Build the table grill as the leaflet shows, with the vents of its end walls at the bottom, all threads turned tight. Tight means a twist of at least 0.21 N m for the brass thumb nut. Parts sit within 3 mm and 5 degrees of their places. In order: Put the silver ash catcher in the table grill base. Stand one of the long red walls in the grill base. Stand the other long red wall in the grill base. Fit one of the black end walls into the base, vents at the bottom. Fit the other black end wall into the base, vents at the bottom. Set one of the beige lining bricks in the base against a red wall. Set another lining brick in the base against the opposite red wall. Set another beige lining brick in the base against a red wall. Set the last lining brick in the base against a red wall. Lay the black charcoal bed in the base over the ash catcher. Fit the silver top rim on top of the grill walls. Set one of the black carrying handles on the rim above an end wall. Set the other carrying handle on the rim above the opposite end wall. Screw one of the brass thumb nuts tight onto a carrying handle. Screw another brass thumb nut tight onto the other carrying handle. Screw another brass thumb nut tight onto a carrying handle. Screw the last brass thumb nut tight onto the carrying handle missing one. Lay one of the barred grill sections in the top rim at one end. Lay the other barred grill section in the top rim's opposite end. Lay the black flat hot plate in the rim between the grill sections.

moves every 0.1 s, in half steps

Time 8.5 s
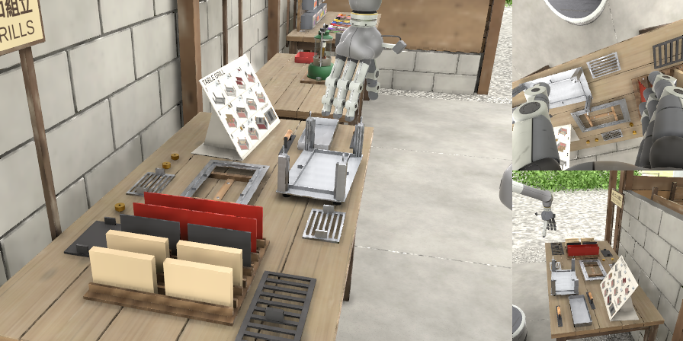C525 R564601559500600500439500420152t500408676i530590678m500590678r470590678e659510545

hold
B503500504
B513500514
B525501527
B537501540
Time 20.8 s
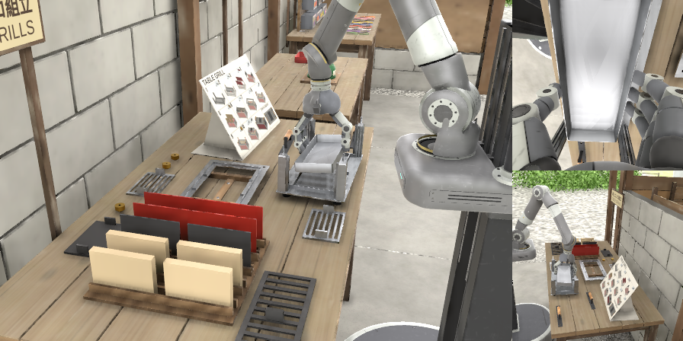C525 R556662636508599491405511531106t500430676i530560678m500559678r470559678e580518583

R500548498
R500538500
R499520506
R497506510500500502500
R499504506505500507500
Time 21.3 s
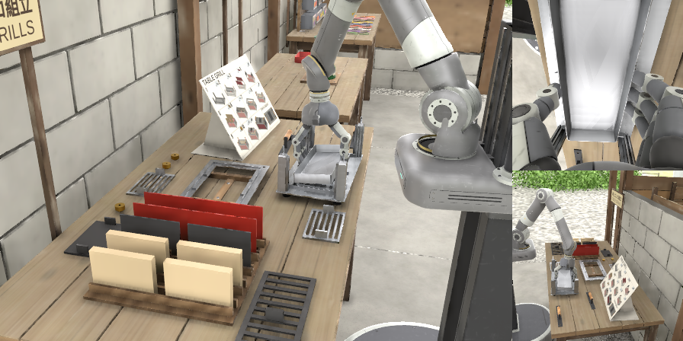C525 R556670638508599492405510531106t500430676i530559678m500559678r470559678e575523588

R502510500511500511500
R505512495511500511500t500531500i500484500m500483499r500484499
R505512493509500507500t500530500
R503510494r500485499
Ri500485500m500484500
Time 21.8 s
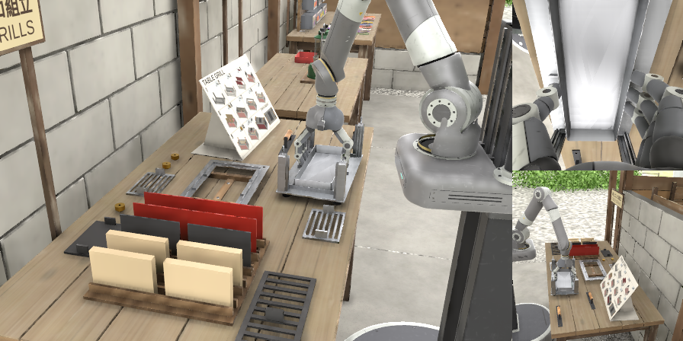C525 R556672637499600499405500531106t500430676i530559677m500559677r470559678e579521588

Rt500529500
hold
R502508498t500521501i500489500m500488500r500489500
R502506498t500507501i500496500m500496500r500496500
R499504496t500499500i500501500m500501500r500501500
R499502496t500498500i500502500m500502500r500502500
R502500498t500498500i500503500m500503500r500503500
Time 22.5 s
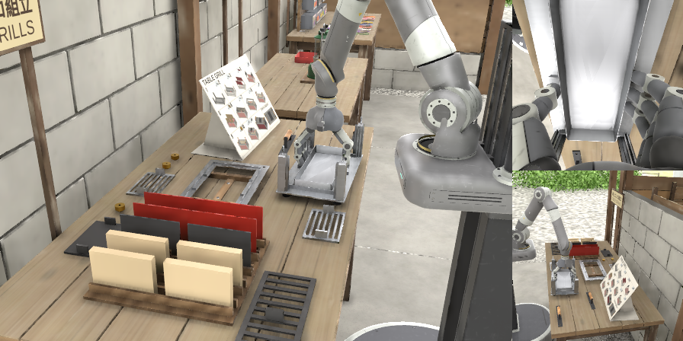C525 R556672637500600499405500531110t500427675i530561677m500561677r470560678e579521587

Rt500497500i500504500m500504500r500504500
R500496500t500497500i500508500m500508500r500508500
R500488500t500501500
R500480500t500503500i500504500
R500472500
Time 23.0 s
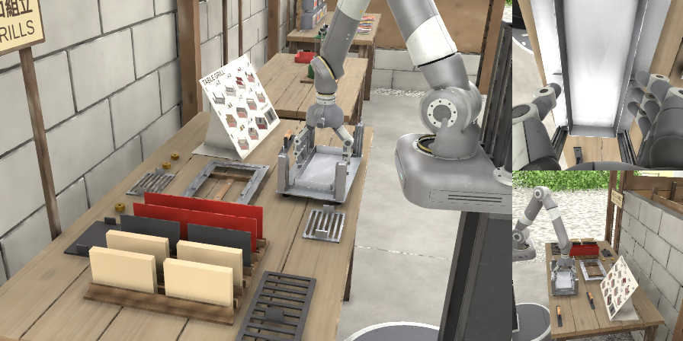C525 R557669637501600499405501531118t500427675i530569677m500569677r470568678e580520586

R500468500t500503500
R500478500
Ri500500501m500500501
hold
hold
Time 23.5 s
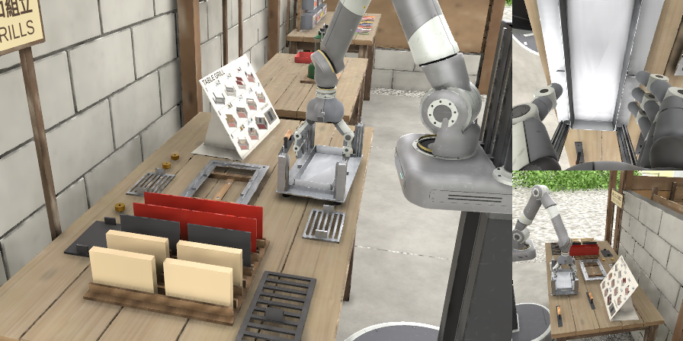C525 R556665637501600499405501531117t500429675i530569678m500569678r470569678e582518583

R484494482500504500500t500504500i500495500m500495500r500496500e493496481
R465484460500512502500t500512500i500489500m500488500r500488500
R443476437502520502500i500489500m500488500r500488500
R429470420502528502500t500509500i500488500m500488500r500488500
R420466412500534502500t500506500i500488500m500488500r500488500
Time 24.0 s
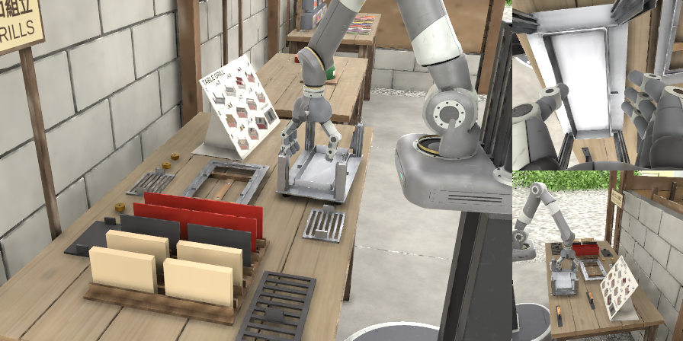C525 R543659621499600500412499548091t500440676i530555678m500555678r470555678e582515573

R418466410500536502500t500505500i500488500m500488500r500488500
R418466410502540502500t500507500i500488500m500488500r500488500
R418464410502544504500t500508500i500488500m500488500r500488500
R420466410501544504500t500511500i500488500m500488500r500488500
R420466410500546502500t500512500i500488500m500488500r500488500
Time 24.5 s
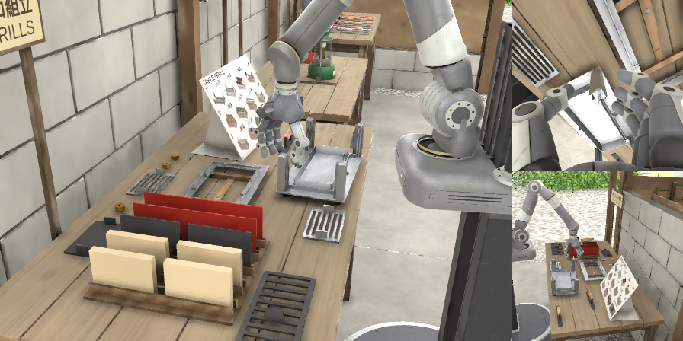C525 R520650596498600503438496578062t500451676i530537678m500536678r470536678e583513558

R418466410502548502500t500512500i500494500m500495500r500495500
R416466410502548502500t500512500i500494500m500495500r500495500
R418466410502546502500t500512500i500496500m500496500r500496500
R418466410502546502500t500501500i500499500m500499500r500499500
R418466410504546501500t500507499i500494499m500494499r500495499
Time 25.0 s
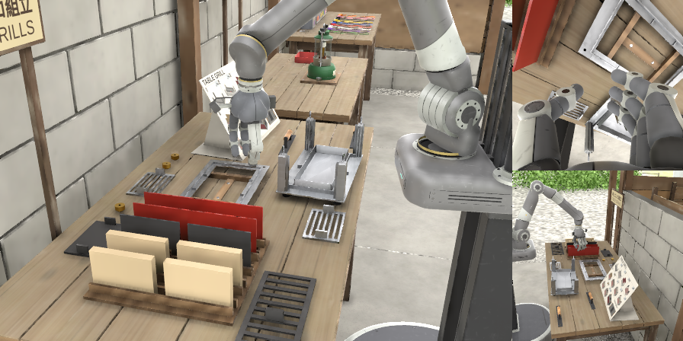C525 R497640571499600507479493598043t500463676i530530678m500530678r470530678e578515545

R418468410504544501500t500503500i500499500m500499500r500499500
R418474410502540502500t500505500
R418486410502538502500t500502500i500499500m500499500r500499500e450542440
R420510413502536502500t500511497i500495498m500494498r500494498
R429536422502530500500t500502500i500501500m500501500r500501500
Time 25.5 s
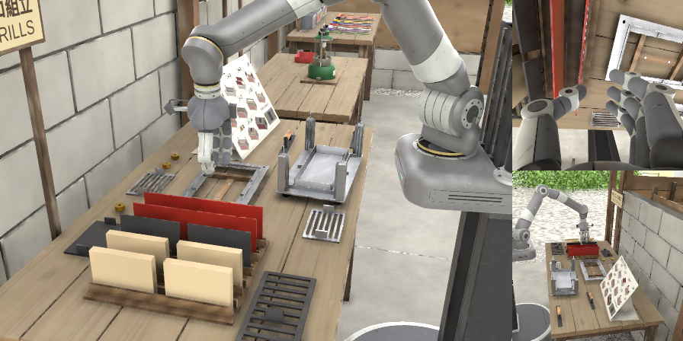C525 R475637546502599510516489598030t500472674i530525677m500525677r470525677e565526529

R453552452500522500500t500500501r500502501
R479554480500514502500
R496532499
hold
R500500502
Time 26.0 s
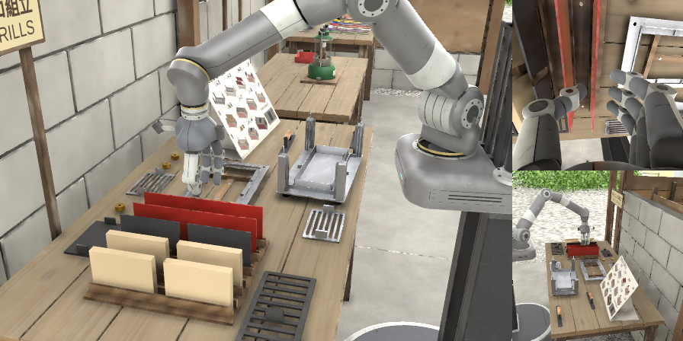C525 R471646541503599511525489596035t500470676i530528678m500528678r470528678e557534523

hold
R500502500t500504500i500496500m500496500r500495500
R502516502500502500500t500505500i500495500m500495500
R502534502t500505500i500495500r500494500
R500546500t500505500i500495500m500495500r500494500
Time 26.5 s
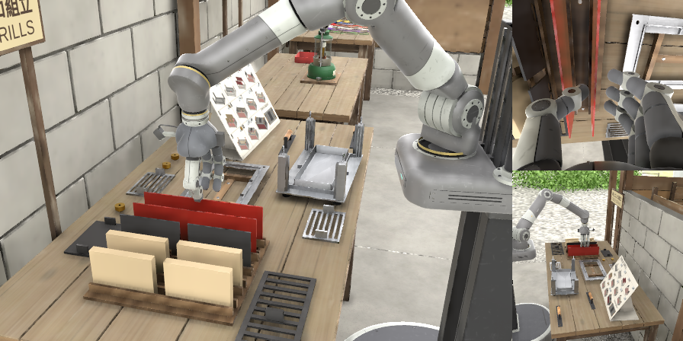C525 R471651541503599511526489596026t500474676i530524678m500524678r470523678e556536523

R500546500t500505500i500495500m500495500r500495500
R500536500t500505500i500495500m500495500r500494500
R500526502t500505500i500495500m500495500r500494500
R500512500t500505500i500495500m500495500r500494500
Rt500505500i500495500m500495500r500494500
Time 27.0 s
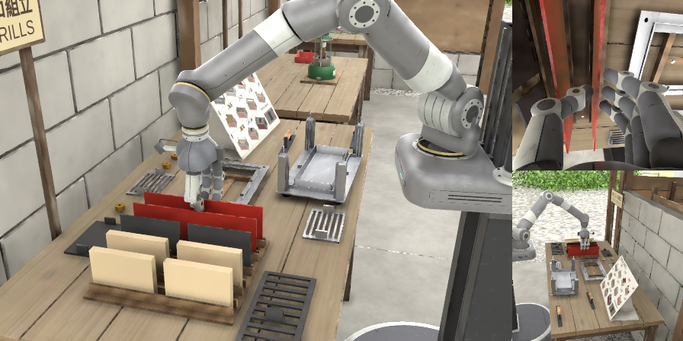C525 R471659541503599511526489596012t500481676i530516678m500516678r470514678e553539522

Rt500505500i500495500m500495500r500494500
Rt500505500i500495500m500495500r500494500
Rt500505500i500495500m500495500r500495500
Rt500501500i500495500m500495500r500499499
Rt500501500i500499500m500498500r500497499
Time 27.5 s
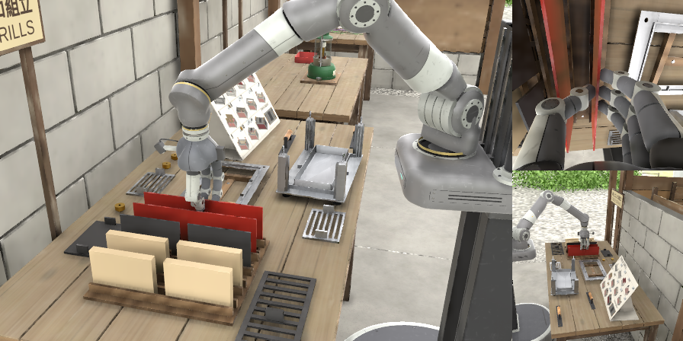C525 R471659541503599511526489596001t500485676i530510678m500510678r470510679e553539522

Rt500511495i500496498m500496498r500492497
Rt500522489i500491495m500491495r500487494
Rt500529484i500486493m500487493r500483492
hold
hold
hold
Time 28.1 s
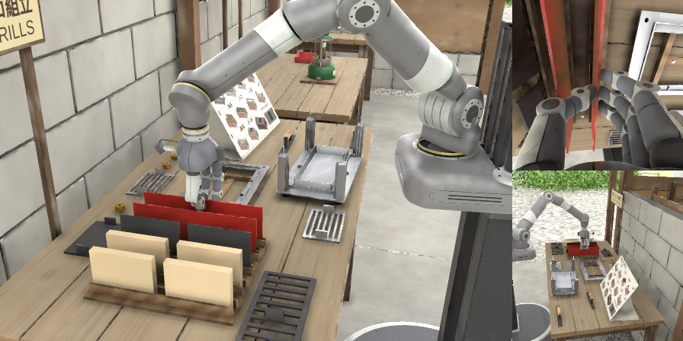C525 R471659541503599511526489596000t500487675i530509677m500509677r470508678e553539522

hold
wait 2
R500474502
R500450502
R502434500498498500500
R502424502500494500500
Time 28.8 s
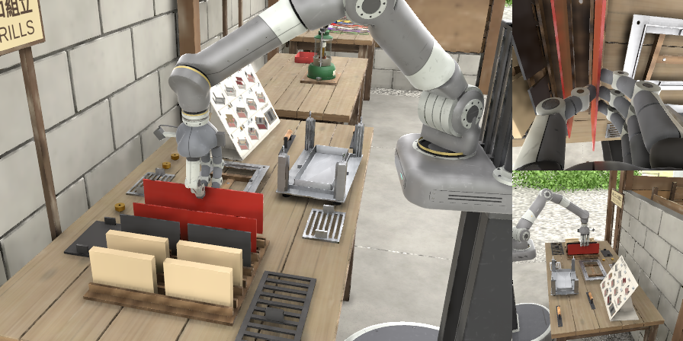C525 R471648541502599510524490596000t500487675i530509677m500509677r470508678e556535523

R507406511500486500500
R517390524500476500500
R530390545500470500500
R540400561500468500500
R552418578500466500500
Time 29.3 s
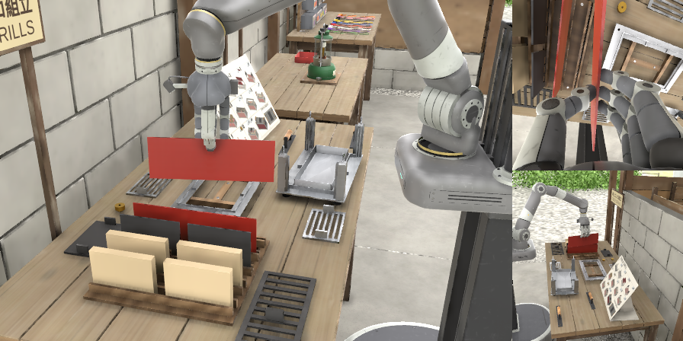C525 R478621552498599510499490599000t500487675i530509677m500509677r470508678e570522533

R560432589500462502500
R565448596500460502500
R567462600500458500500
R570474602500458500500
R570480602500458500500
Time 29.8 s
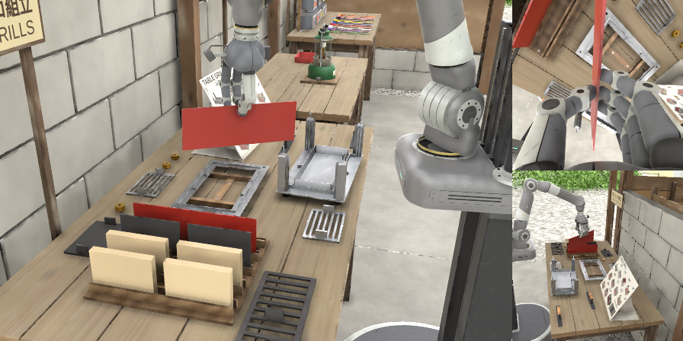C525 R496610580493599508461490592000t500487675i530509677m500509677r470508678e590510549

R570484602500456500500
R570488604500456500500
R570490604500458500500
R570490604500458500500
R570490604500458500500
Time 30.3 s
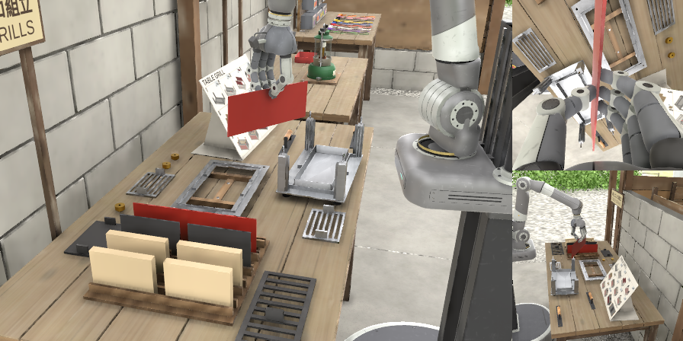C525 R515607608489599504428490568000t500487675i530509677m500509677r470508678e603507558

R570492604500460500500
R570502604498464500500
R568514602500466500500
R560536593500468500500
R552556576500472500500
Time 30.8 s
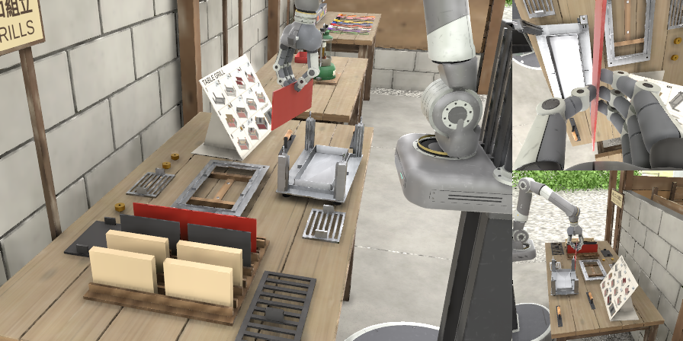C525 R534613636488599498410490541000t500487675i530509677m500509677r470508678e599508563

R532560548500478500500e448514517
R515552522502486500500
R505528505502494500500
R502506500
hold
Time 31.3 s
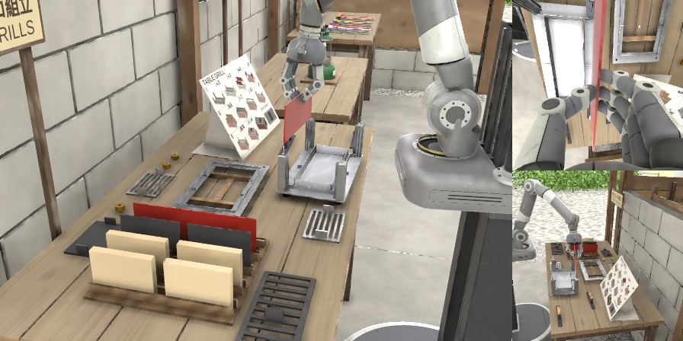C525 R537622641488599497406490533000t500487675i530509677m500509677r470508678e591511566

hold
hold
R500498498
R500508498500498500500
R500524498500496500500
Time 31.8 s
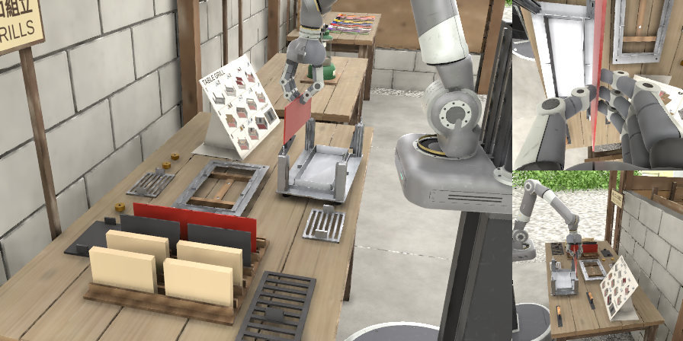C525 R537624640488599497406490532000t500487675i530509677m500509677r470508678e590511566

R500528502
R501518508
R503512506502500500500
R500516498508500499500
R499532492510500499500
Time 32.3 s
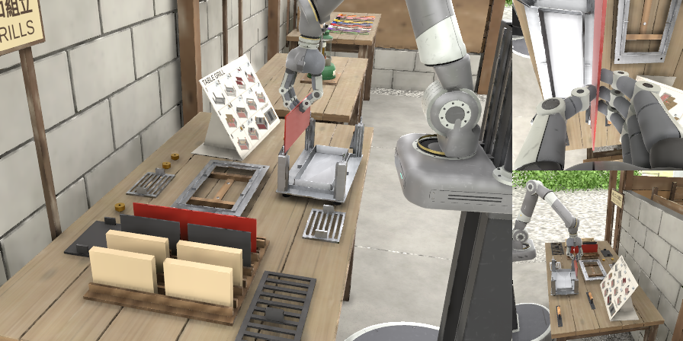C525 R536630641489599500406489531000t500487675i530509677m500509677r470508678e587512567

R499548490508500499500
R497562492506500497500
R498566496
R500566498
R502562500
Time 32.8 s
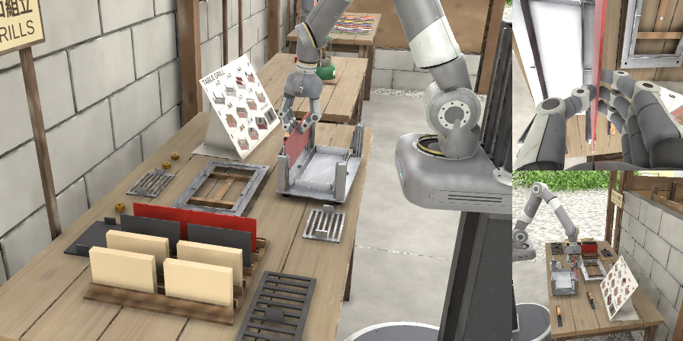C525 R536648639490599504405490531000t500488675i530509677m500509677r470508678e579516569

R502550500
R500534500
R502516500
R502504500
hold
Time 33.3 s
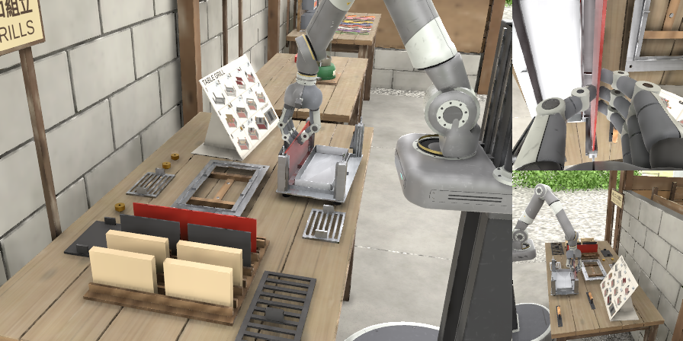C525 R536655639490599504405489531000t500488675i530509677m500509677r470508678e574518572

R500500500
hold
Rt500514493i500493497m500494497r500491496
Rt500499500i500499500m500499500r500499500
R500498500t500498500i500501500m500501500r500501500
Rt500498500i500503500m500503500r500503500
R500498500t500498500i500504500m500504500r500504500
Rt500493500i500509500m500508500r500511500
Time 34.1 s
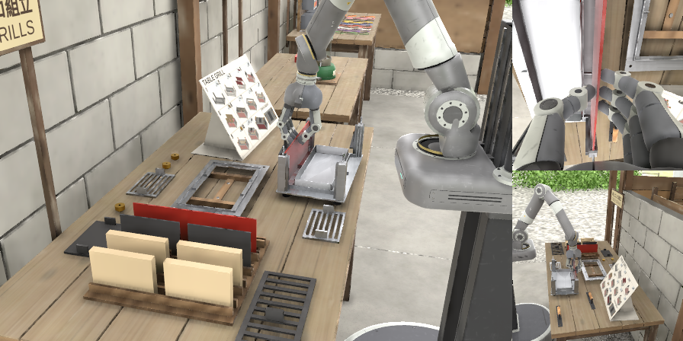C525 R536654639490599504405489531005t500484676i530513678m500512677r470512678e574518572

Rt500491500i500509500m500509500r500511499
Rt500494500
Rm500504501r500504500
Rt500499500m500502501
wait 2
R500502500
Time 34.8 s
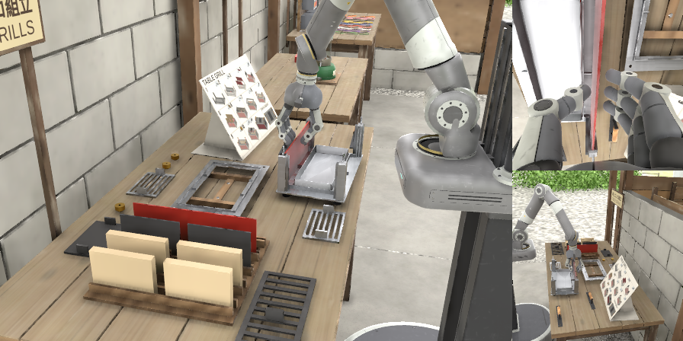C525 R536655639490599504405489531021t500477676i530521678m500521678r470522678e574518572

hold
hold
hold
R500474500t500493500i500508500m500507500r500507500
R498448496
R487426475500508500500t500494500m500506500
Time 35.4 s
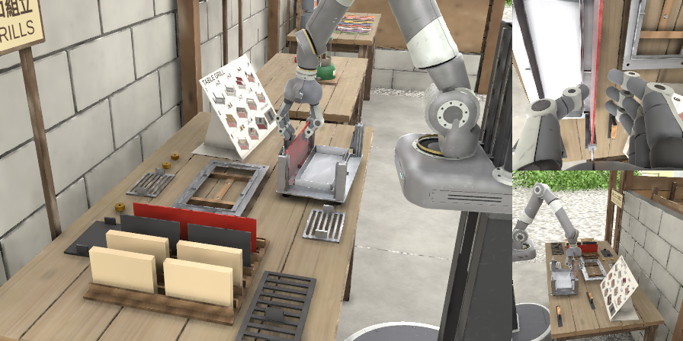C525 R536649639490599504405489531030t500472676i530526678m500526678r470526678e578516570

R472420453500518500500r500502500
R452442426498528500500e537480445
R439470405498532500500e519490445
R432490394500536498500
R434498392500538498500
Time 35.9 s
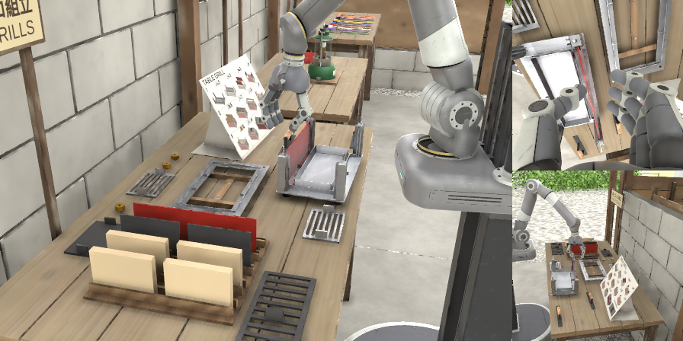C525 R523636618491599506417489554035t500470676i530529678m500528678r470528678e586512556

R434500392500540500500
R434500394500542500500
R434502394498544500500
R434502394498546502500
R434500396500546502500e469524431
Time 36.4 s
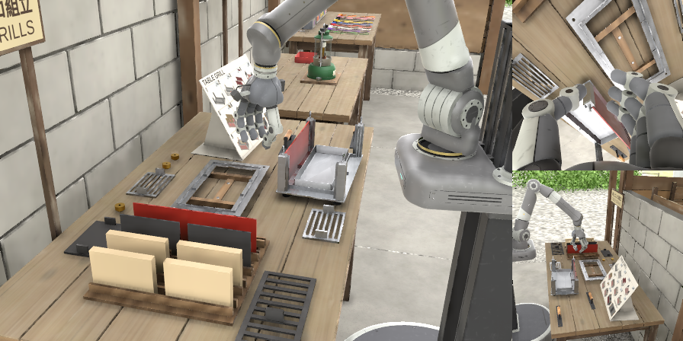C525 R505636588494599510445489583035t500470676i530529678m500528678r470528678e581514541

R434498394500546500500e464530426
R434500392498546500500e462536426
R434502396498544500500
R434502396498542502500
R434502394500542502500
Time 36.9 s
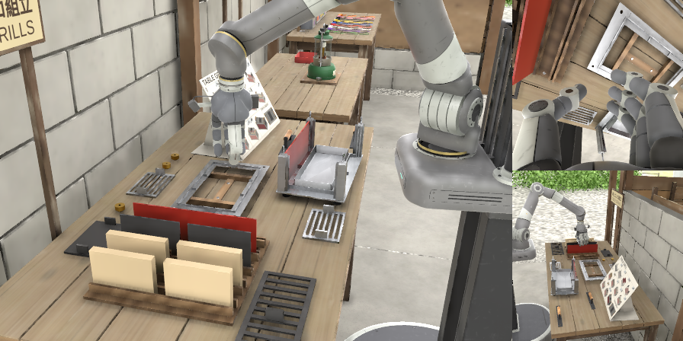C525 R487636559499599511485489598035t500470676i530529678m500528678r470528678e571525520

R434502396500540500500
R434504396498536500500
R437518401498532502500
R444532410498528502500
R462544438498522500500
